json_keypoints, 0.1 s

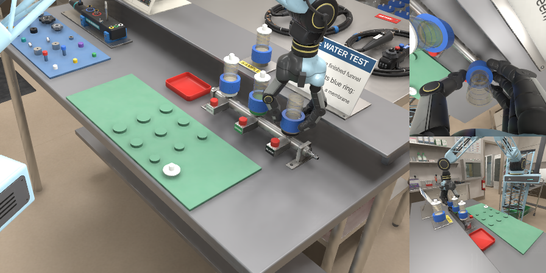R 749 -402 961, 0 1 -100, 30 -95 -1, 51, tips 0 -34 176, 30 27 177, 0 40 179, -30 26 176. Camera -231 -595 1626, 73 32 -60, 42 -91 4
{"arm": {"points": [749.6, -403.1, 1081.0, 738.6, -368.4, 961.4, 759.8, -435.7, 960.7], "thumb": [0.0, -34.3, 175.8], "index": [30.3, 26.9, 176.9], "middle": [0.0, 39.6, 178.6], "ring": [-30.3, 25.8, 176.3]}}

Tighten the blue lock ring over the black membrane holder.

{"arm": {"points": [752.4, -402.3, 1080.9, 756.4, -373.5, 961.1, 748.7, -428.8, 960.6], "thumb": [0.0, -20.9, 172.4], "index": [30.3, 26.4, 176.4], "middle": [0.0, 25.9, 176.2], "ring": [-30.3, 26.4, 176.4]}}
